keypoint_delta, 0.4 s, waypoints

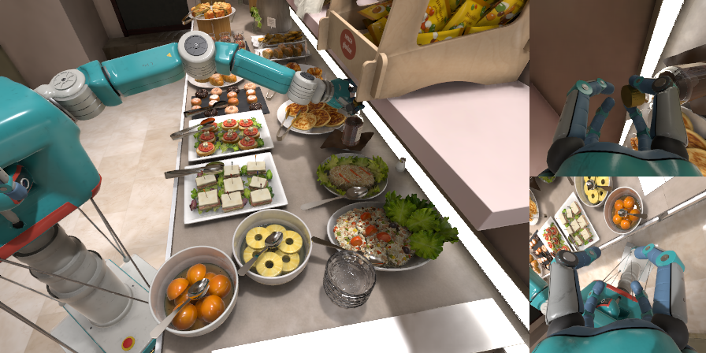R -313 220 185, 26 92 28, -86 35 -37, 64, tips 0 -39 123, 38 0 123, 0 38 123, -38 0 123. L 268 444 776, 87 35 34, 2 67 -75, 32, tips 0 29 123, 16 0 120, 0 -16 120, -22 0 122. Camera 619, -4 70 71, 100 5 0

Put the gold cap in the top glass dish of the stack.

R499501500505497501498501498i500500500m500500500r500500500 L500480500499486513500511485t500490497i496500498m500505498r512500496
